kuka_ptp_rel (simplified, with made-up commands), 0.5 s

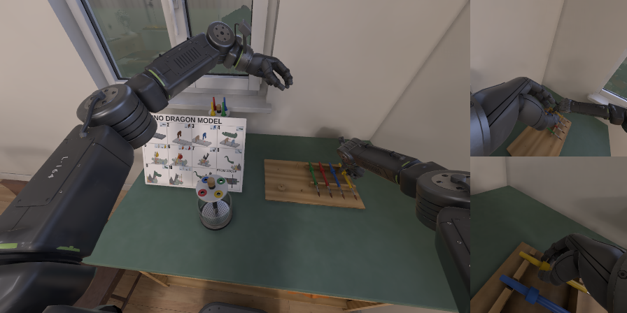R joints 82 32 -115 46 69 -60 124, 677 -400 838, 29 13 -95, 3 -99 -13, 15, tips 13 24 105, 21 51 106, 6 52 105, -8 34 56, -18 33 50. L joints 99 14 -80 47 137 -63 13, 615 -61 1219, -48 -68 -56, -81 58 0, 19, tips 13 -24 104, 20 -55 105, 5 -55 105, -8 -34 56, -18 -33 50. Torso joints 721. Base. Camera 137 10 1395, 71 10 -69, 14 -99 0

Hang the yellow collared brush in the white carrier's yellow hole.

R: PTP_REL {A1 2.26, A2 1.54, A3 0.20, A4 3.24, A5 -0.36, A6 -2.03, A7 0.38}
R: GRIP(0.0)
R: SET_thumb({thumb_x 1.0, thumb_y 4.3, thumb_z -1.7})
R: SET_index({index_x -0.4, index_y 0.1, index_z 0.0})
R: SET_middle({middle_x -0.5, middle_y 0.9, middle_z -0.6})
R: SET_ring({ring_x -1.0, ring_y 0.0, ring_z -3.1})
R: SET_little({little_x 0.7, little_y 0.0, little_z -1.9})
L: PTP_REL {A1 0.01, A2 0.06, A3 -0.01, A4 0.15, A5 -0.02, A6 0.06, A7 0.06}
L: GRIP(19.3)
